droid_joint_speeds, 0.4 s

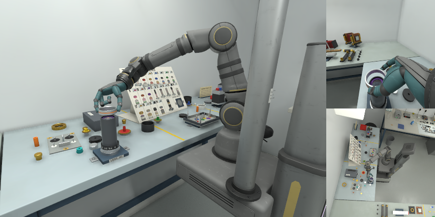R joints -12 11 25 105 59 56 -39, 296 378 159, -61 35 -71, 50 86 -1, 34, tips 13 7 104, 13 69 105, 5 38 52. Torso joints 462. Base. Camera -226 589 314, 74 -62 -27, -64 -77 2

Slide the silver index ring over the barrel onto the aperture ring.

[0.00, 0.08, 0.00, 0.05, 0.04, -0.07, -0.11, 0.77, 0.000, 0.000, 0.000, 0.000, 0.000, 0.000, 0.000, 0.000, 0.000, 0.000, 0.000, 0.000, 0.000]
